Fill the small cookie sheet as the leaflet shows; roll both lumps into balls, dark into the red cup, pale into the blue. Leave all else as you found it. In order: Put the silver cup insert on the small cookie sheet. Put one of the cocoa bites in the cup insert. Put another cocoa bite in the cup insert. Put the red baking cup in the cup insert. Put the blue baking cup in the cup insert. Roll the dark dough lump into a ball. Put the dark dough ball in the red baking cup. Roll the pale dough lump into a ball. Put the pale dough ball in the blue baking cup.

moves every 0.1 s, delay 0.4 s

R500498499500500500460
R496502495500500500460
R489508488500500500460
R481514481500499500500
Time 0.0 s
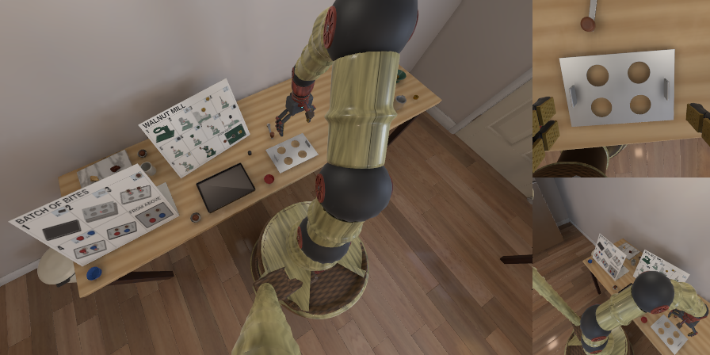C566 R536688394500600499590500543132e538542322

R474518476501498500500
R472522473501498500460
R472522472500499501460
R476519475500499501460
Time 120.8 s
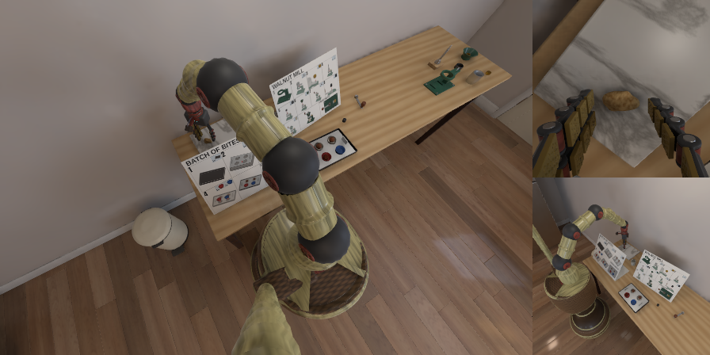C566 R430718402500600500597500477060e482582339

R502499499
R502499499500500500496
R501499498
hold
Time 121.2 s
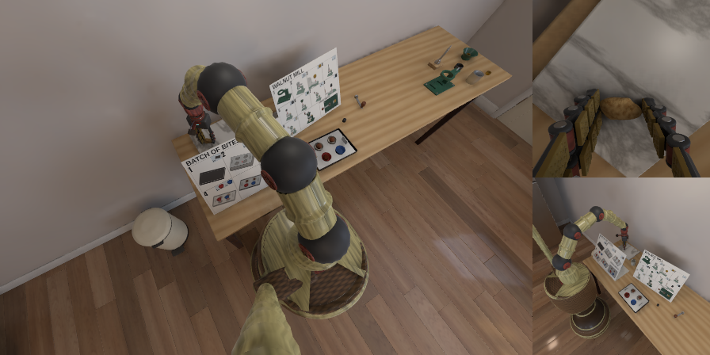C566 R430724403500600500598500481047e481585340

hold
R502499499
R501499500500500500494
hold
R501499500
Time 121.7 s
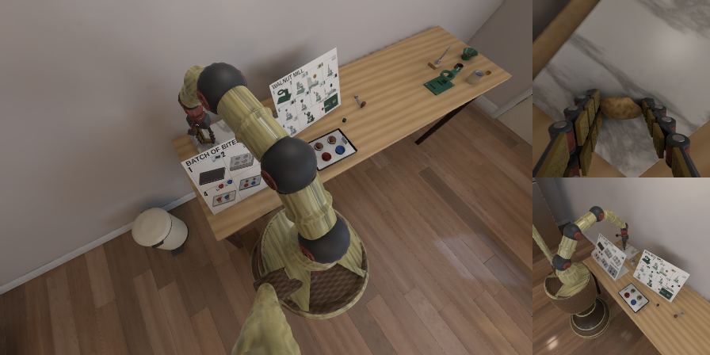C566 R430724402500600500598500481047e481585340

hold
hold
hold
hold
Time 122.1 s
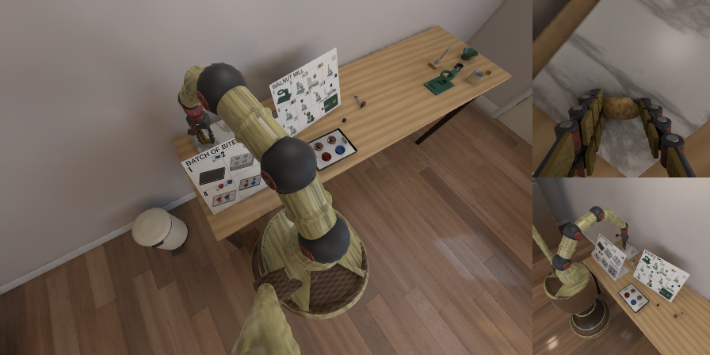C566 R430724402500600500598500481040e481585340

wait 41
R501499500500500500497
R501499499
hold
hold
R502499499500500501497
hold
hold
hold
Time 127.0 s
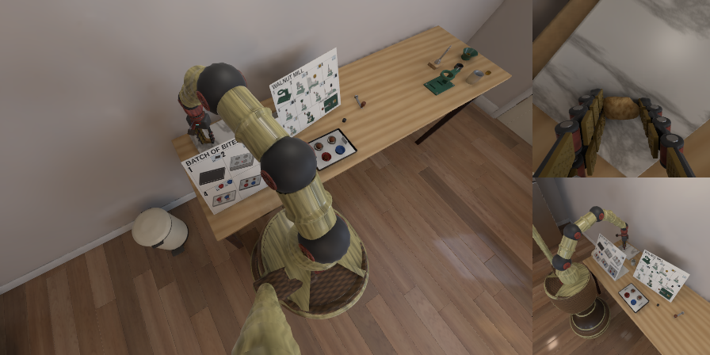C566 R430724402500600500598500481037e481585340

R501499499500500500497
R501499500500500500508
hold
hold
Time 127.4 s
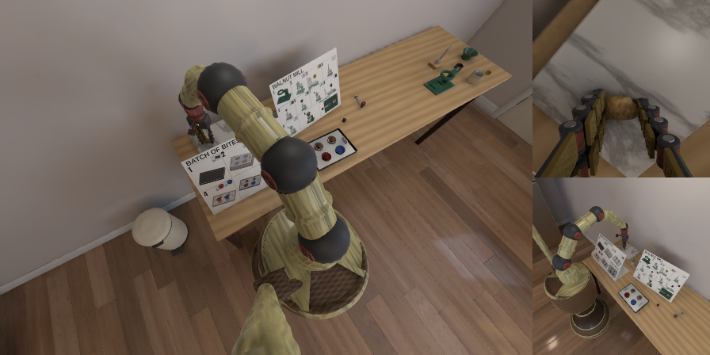C566 R430724402500600500598500481034e481585340

R501499500500500500497
hold
R501499499
hold
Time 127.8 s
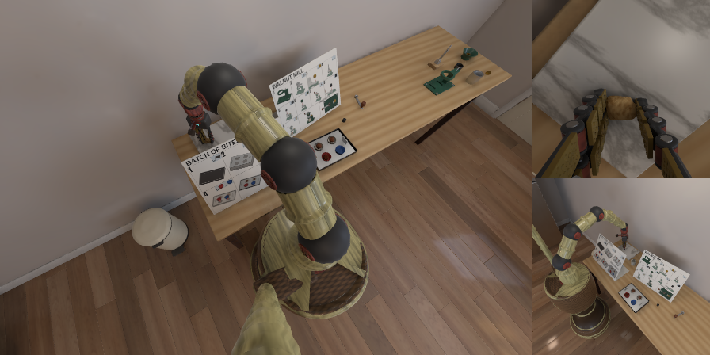C566 R430724402500600499598500481032e481585340

hold
hold
R502499499500500501497
hold
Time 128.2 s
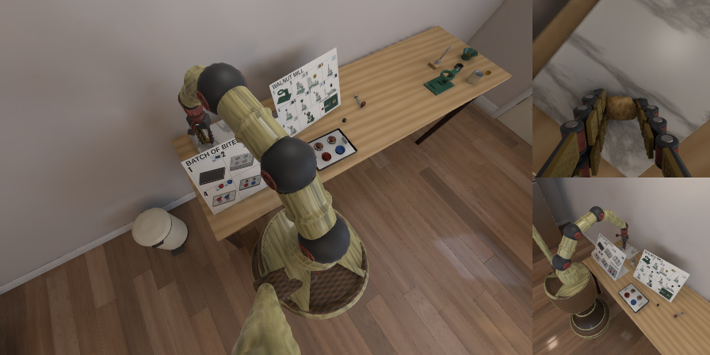C566 R430724402500600500598500481033e481586340

R501499500500500500500
hold
hold
hold
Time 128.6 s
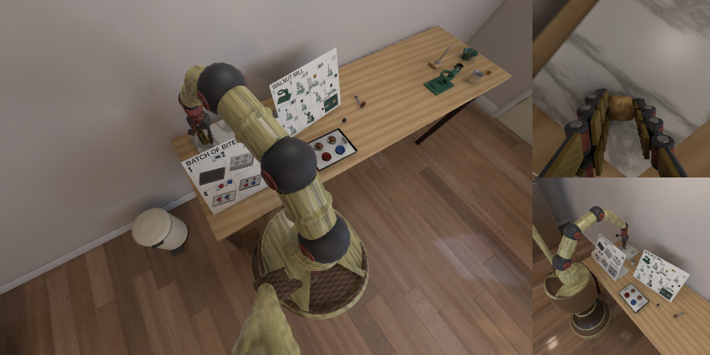C566 R430724402500600500598500481027e481585340

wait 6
R501499500500500500520
hold
hold
hold
hold
hold
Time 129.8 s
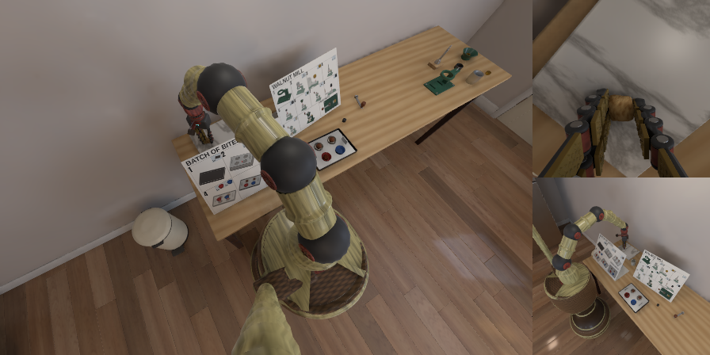C566 R430724402500600499598500481026e481586340

hold
hold
hold
hold
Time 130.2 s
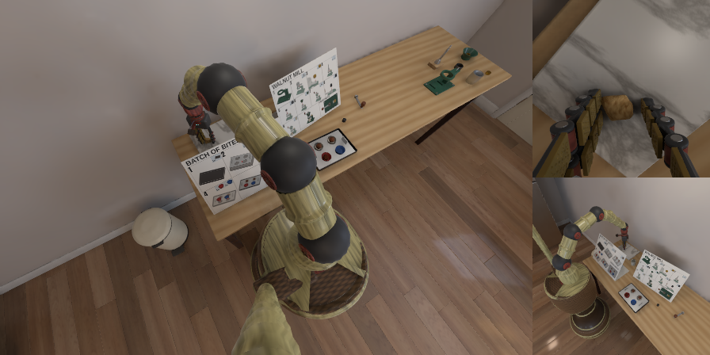C566 R430724402500600499598500481046e481586340

R501498500501500501508
R501497500501500501516
R502495500500500500500
R502494499
hold
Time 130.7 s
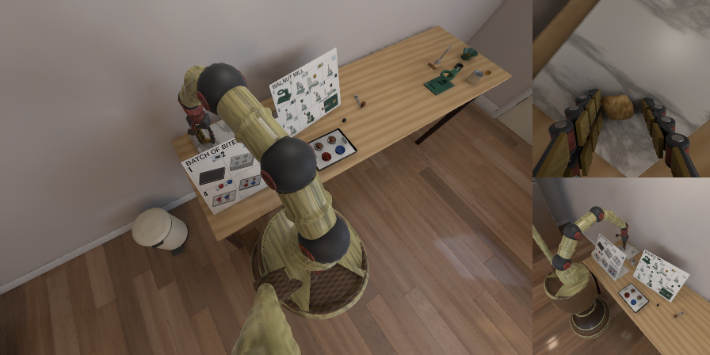C566 R430724402500600499598500481046e481586340

hold
R501497500
hold
hold
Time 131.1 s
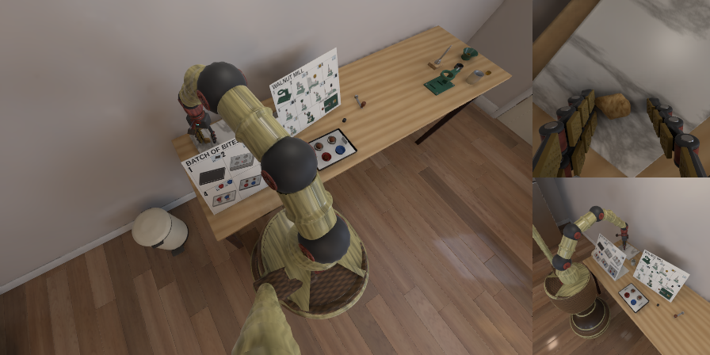C566 R431723402500600500598500481062e482585340

hold
R504491499
R507483498500500500460
R510479499500500501460
R513482501500500500460
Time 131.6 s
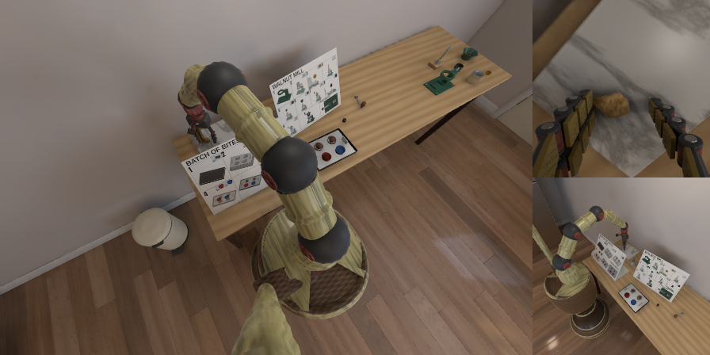C566 R431723402500600500598500481062e482584340

R515486504500500500500
R513489505
R509494503500500500460
R504497501500500500460
